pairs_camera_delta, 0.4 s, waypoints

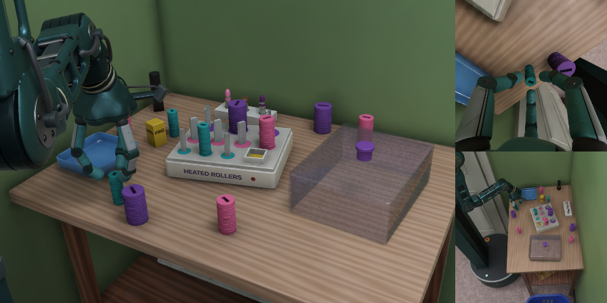R -190 29 875, 5 91 41, -22 41 -89, 34, tips 0 -25 153, 22 13 153, -22 13 152. Camera 1309, -5 -87 -49

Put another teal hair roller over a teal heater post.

position x=+0 y=+11 z=+7 rotation rx=+0.1 ry=+0.0 rz=+0.0 grip=-4 thumb thumb_x=+0 thumb_y=+2 thumb_z=+0 index index_x=-2 index_y=-1 index_z=+0 middle middle_x=+2 middle_y=-1 middle_z=+0
